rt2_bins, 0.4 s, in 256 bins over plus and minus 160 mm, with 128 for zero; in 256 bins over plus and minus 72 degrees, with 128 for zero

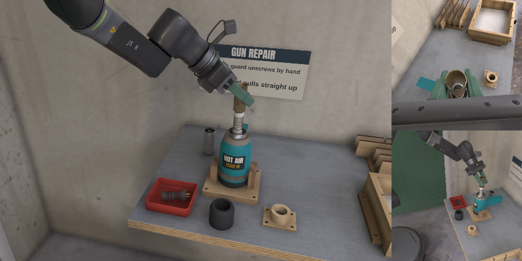R 549 -522 257, 2 -75 -67, -100 -3 0, 29. Camera -99 -324 539, 87 -11 -49, -12 -99 1

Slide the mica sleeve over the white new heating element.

0 128 128 117 128 128 128 197
